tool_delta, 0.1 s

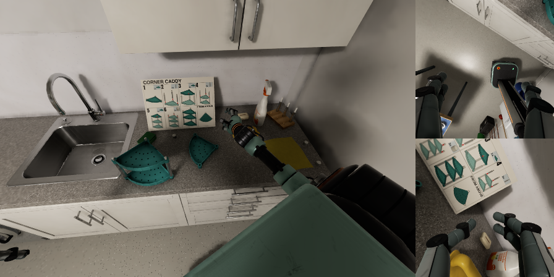R 98 563 659, -23 32 92, 39 -83 39, 29, tips 0 -24 146, 12 23 147, -12 23 147. L -471 434 13, 0 100 0, 85 0 53, 126, tips 0 75 145, 12 -74 147, -12 -74 147. Base. Head -32 48. Camera 739, 0 74 67, 100 0 0

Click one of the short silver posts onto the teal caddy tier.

R472520509493492515499t500500499i500500500m500500500 L500500500 B500500500 E500500
